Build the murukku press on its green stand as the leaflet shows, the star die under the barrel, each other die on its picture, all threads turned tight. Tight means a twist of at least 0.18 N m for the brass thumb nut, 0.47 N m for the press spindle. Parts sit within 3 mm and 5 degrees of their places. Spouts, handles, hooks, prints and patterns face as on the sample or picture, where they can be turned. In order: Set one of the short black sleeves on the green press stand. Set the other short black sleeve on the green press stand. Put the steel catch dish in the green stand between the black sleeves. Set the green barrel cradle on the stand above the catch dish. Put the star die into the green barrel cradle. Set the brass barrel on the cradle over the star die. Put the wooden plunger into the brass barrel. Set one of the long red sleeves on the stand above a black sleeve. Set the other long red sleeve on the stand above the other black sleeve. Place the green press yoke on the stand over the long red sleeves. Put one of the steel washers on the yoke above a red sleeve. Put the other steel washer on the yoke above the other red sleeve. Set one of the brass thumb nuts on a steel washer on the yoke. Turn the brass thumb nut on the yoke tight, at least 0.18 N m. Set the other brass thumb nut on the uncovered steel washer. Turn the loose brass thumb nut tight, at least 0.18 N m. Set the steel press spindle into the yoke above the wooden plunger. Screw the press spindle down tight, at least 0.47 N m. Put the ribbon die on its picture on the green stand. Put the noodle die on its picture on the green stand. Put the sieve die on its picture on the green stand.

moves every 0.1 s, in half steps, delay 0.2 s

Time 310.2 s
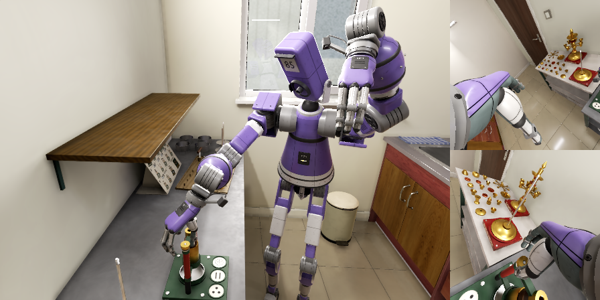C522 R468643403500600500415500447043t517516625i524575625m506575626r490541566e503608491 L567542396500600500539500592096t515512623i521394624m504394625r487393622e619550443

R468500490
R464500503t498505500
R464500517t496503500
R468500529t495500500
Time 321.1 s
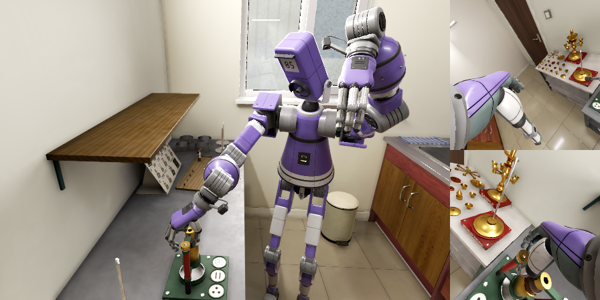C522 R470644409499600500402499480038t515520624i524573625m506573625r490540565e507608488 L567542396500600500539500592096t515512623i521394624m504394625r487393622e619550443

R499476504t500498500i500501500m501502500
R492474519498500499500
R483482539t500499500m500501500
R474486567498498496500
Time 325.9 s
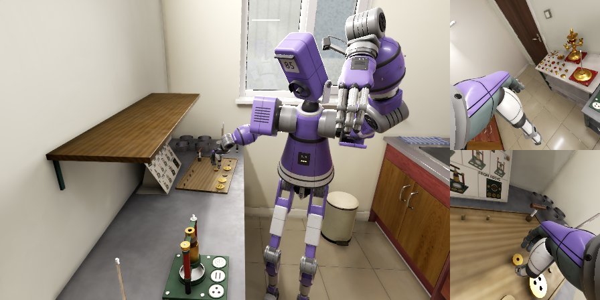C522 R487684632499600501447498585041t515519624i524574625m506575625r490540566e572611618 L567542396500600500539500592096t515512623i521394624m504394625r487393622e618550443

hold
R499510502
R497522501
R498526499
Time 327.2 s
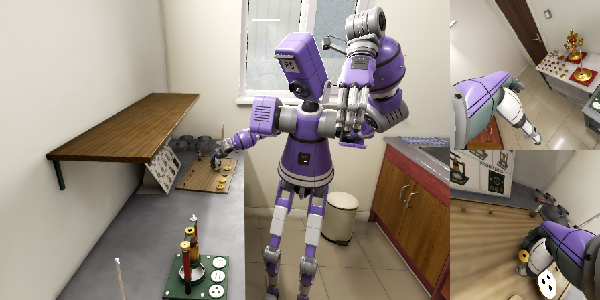C522 R486691633499600502447498585036t515521624i524573625m506572625r490540566e571616617 L567542396500600500539500592096t515512623i521394624m504394625r487393622e618550443

Rt500504500i500497500m500495500
Ri500497500m500495500
Rt500504500i500497501m500495500
Rt500504500i500497501m500495500
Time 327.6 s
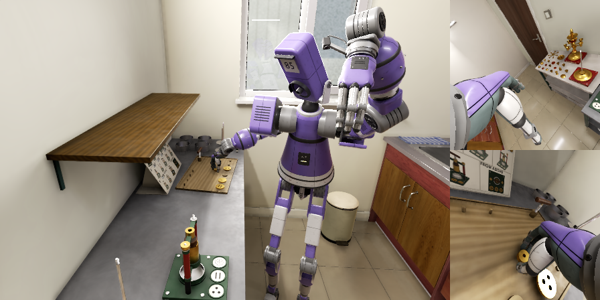C522 R486691633499600501447498585026t515526624i524568625m506565625r490540566e571616617 L567542396500600500539500592096t515512623i521394624m504394625r487393622e618550443

Rt500499500i500495500m500499500
Rt500499500i500494500
Ri500494500
Rt501508498i499498499m500496498
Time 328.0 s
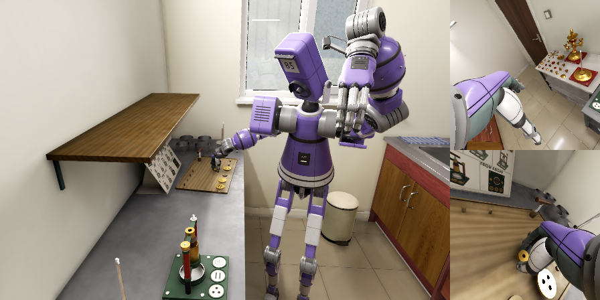C522 R486691633499600502447498585024t515525625i524564626m506564626r490540566e571616617 L567542396500600500539500592096t515512623i521394624m504394625r487393622e618550443

Rt501514497i499497498m500493498r500500497
Rt501511498i499498499m500496499
Rt501510498i499496499m500496499r500500497
Rt501511497i499494498m500494497r500500497
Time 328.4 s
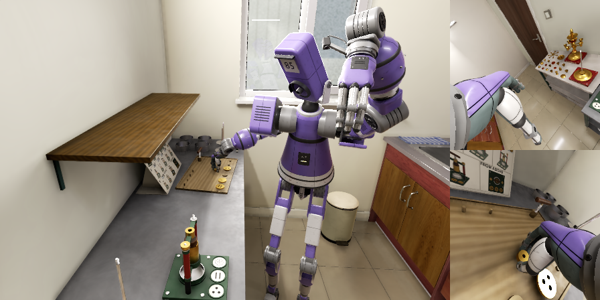C522 R486691633499600502447498585021t515527624i524564626m506562625r490540563e571616617 L567542396500600500539500592096t515512623i521394624m504394625r487393622e618550443

Rt501512497
Rt501513497r500500497
Rm500494498r500500497
R500498500t501514496i499494498
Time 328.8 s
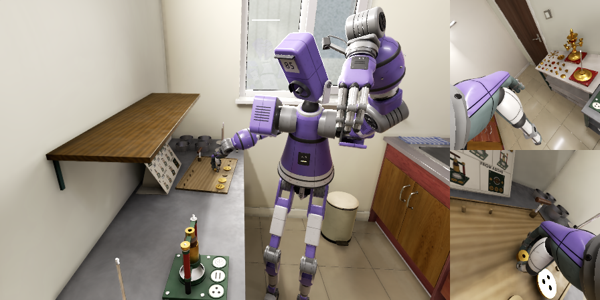C522 R486691633499600502447498585020t515527624i523564625m506562625r490540560e571616617 L567542396500600500539500592096t515512623i521394624m504394625r487393622e618550443

R498490496i499493498r500501498
R497480491500498500500e498488506
R490478472500492500500m499493497r499501499e493488507
R484482448501486498500t500514496r499501499e488494507
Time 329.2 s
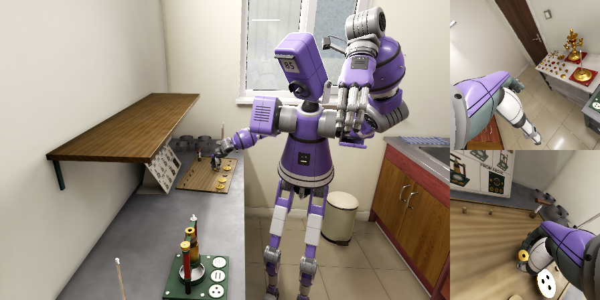C522 R486689632499600502446498584020t516528624i524564625m506562625r490541557e571615617 L567542396500600500539500592096t515512623i521394624m504394625r487393622e618550443

R475486426501480498500t501516496i499492498m500492497r500502499e483506503
R470490408499476497500t501517496i499491498e469512503
R467490398498474496500e457516503
R467490398499474497500m499491496e454520500
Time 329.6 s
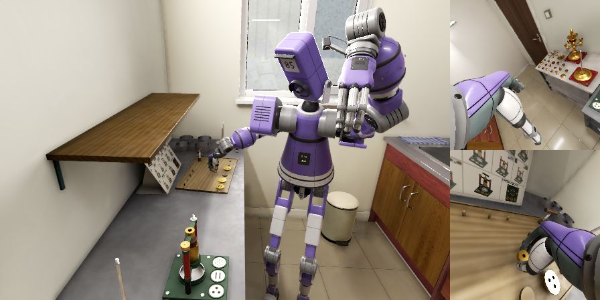C522 R481686616500600502435498576020t515528624i524564626m506562625r490543556e567615618 L567542396500600500539500592096t515512623i521394624m504394625r487393622e618550443

R467490396499474497500e445522499
R467492396499474497500e433514503
R468494397498474496500e428514500
R468494397498474496500e426520491
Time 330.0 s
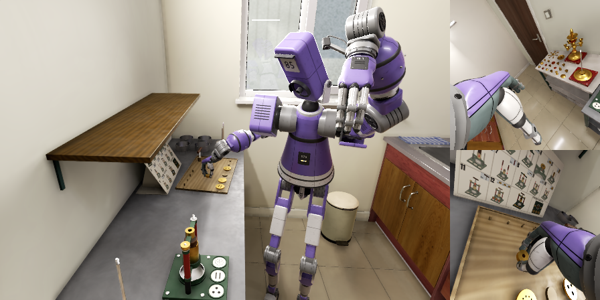C522 R473684590502600502419500559020t515528624i524563626m506562625r490543556e554619619 L567542396500600500539500592096t515512623i521394624m504394625r487393622e619550443

R468494397499474497500e425526483
R469492395499472497500e419524477
R473492397501474496500e421524474
R475488394501474496500e417522466
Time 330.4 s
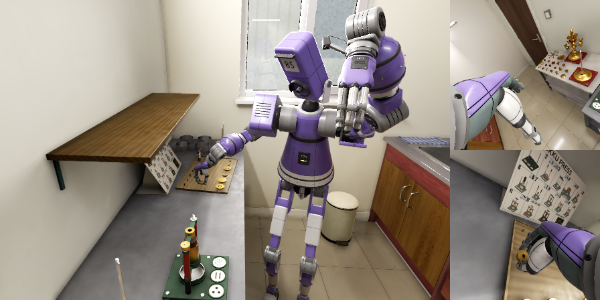C522 R466682567504600502409503542020t515528624i524563626m506562625r490543556e537624615 L567542396500600500539500592096t515512623i521394624m504394625r487393622e619550443

R479482395499472497500e420518461
R485476396498472496500e423510460
R491468395499472497500e414496459
R493464399499472497500e414488456
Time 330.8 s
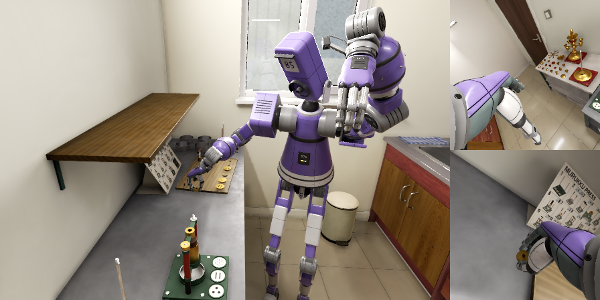C522 R462678544506600504403505522020t515528624i524563626m506562625r490543556e519628607 L567542396500600500539500592096t515512623i521394624m504394625r487393622e619550443

R494462397498468499500e420490451
R499460398498468499500e427492444
R502458400500468500500t501517495m500492497
R506456401500466500500
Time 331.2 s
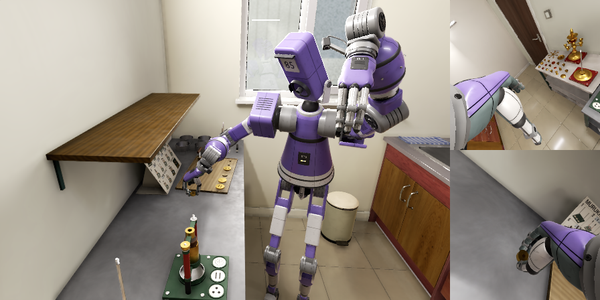C522 R461670524506600505400506502020t515528624i524563626m506562625r490543556e501626596 L567542396500600500539500592096t515512623i521394624m504394625r487393622e618550443

R510454403497464501500
R515450406496464502500
R516444412496464502500
R516436415496464502500
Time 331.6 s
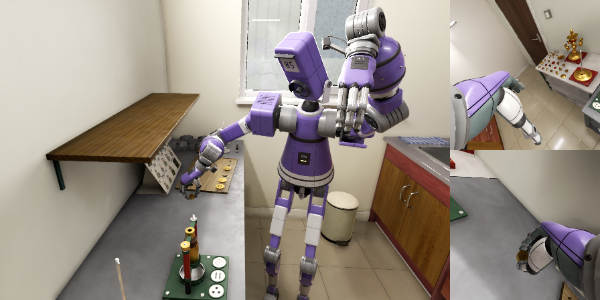C522 R464659501502600506404504472020t515528624i524564626m506562625r490543556e488622582 L567542396500600500539500592096t515512623i521394624m504394625r487393622e619550443

R515430416494464501500
R513430420496464499500
R513432420496464499500
R512436421494464501500
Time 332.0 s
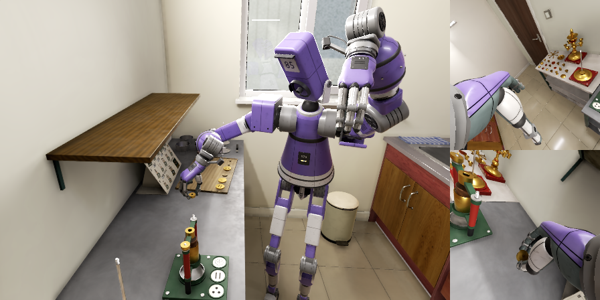C522 R467644483500600504415502447020t515528624i524564626m506562625r490543556e480617568 L567542396500600500539500592096t515512623i521394624m504394625r487393622e619550443

R513446420494462501500
R513460420494462501500
R513474420496462499500
R513486420496462499500
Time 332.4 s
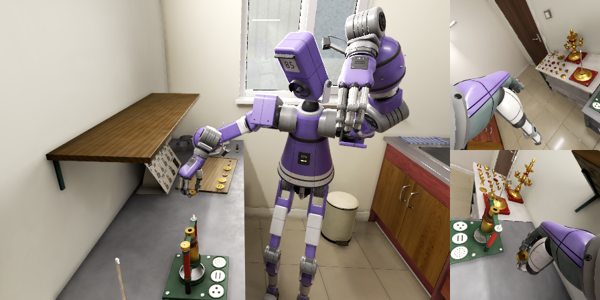C522 R469634467499600501431500428020t515528624i524564626m506562625r490543556e477617553 L567542396500600500539500592096t515512623i521394624m504394625r487393622e619550443

R512502421496462499500
R510512427497466501500
R509520443497474501500
R506522466497484501500
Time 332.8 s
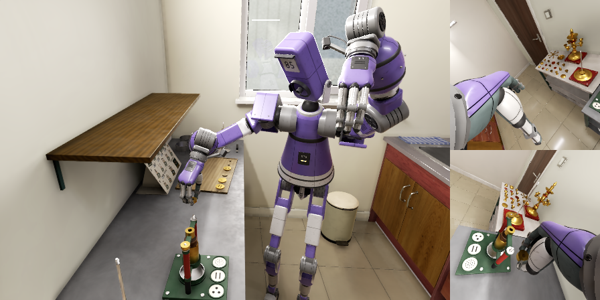C522 R472633450499600499454499411020t515528624i524564626m506562625r490543556e479618539 L567542396500600500539500592096t515512623i521394624m504394625r487393622e619550443

R503514485497492501500
R501504496
R500502500
hold
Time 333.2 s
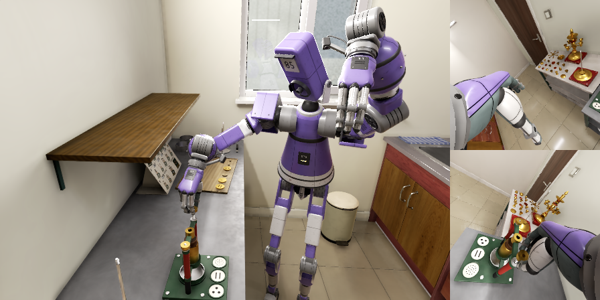C522 R473636445499600498461498408020t515528624i524564626m506562625r490543556e480620537 L567542396500600500539500592096t515512623i521394624m504394625r487393622e619550443

hold
hold
R500508500498500499500
R498518499
R497520501499500497500
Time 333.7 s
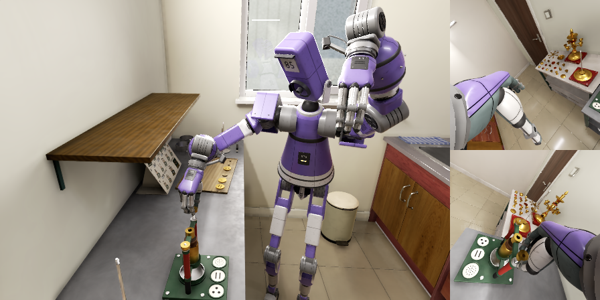C522 R473637445499600497461497408020t515528624i524564626m506562625r490543556e480620537 L567542396500600500539500592096t515512623i521394624m504394625r487393622e619550443

R500518500
R500518500500502500500
R500516500500504500500
R500510500500516500500
